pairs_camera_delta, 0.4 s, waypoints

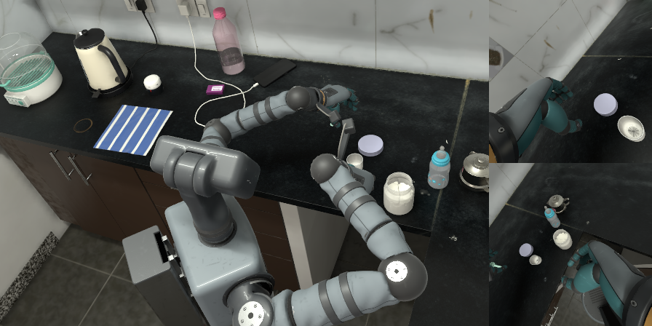R 246 33 1229, -9 -1 100, 93 35 9, 14, tips 15 27 124, 15 67 125, 6 44 75, -10 40 66, -22 40 59. L 288 -137 1486, 36 49 80, -68 72 -14, 56, tips 15 -13 125, 21 -83 126, 4 -85 125, -13 -82 122, -27 -83 109. Camera 2060, -19 -65 -74

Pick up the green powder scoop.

R: position x=-4 y=-10 z=+36 rotation rx=+15.8 ry=-2.3 rz=+25.7 thumb thumb_x=+0 thumb_y=+0 thumb_z=+0 index index_x=+0 index_y=+0 index_z=+0 middle middle_x=+0 middle_y=+0 middle_z=+0 ring ring_x=+0 ring_y=+0 ring_z=+0 little little_x=+0 little_y=+0 little_z=+0 | L: position x=-15 y=-74 z=+75 rotation rx=+13.2 ry=-4.1 rz=+21.7 grip=-22 thumb thumb_x=+1 thumb_y=-20 thumb_z=-3 index index_x=+0 index_y=+12 index_z=-1 middle middle_x=+0 middle_y=+7 middle_z=-1 ring ring_x=+0 ring_y=+3 ring_z=+0 little little_x=+0 little_y=+1 little_z=+0
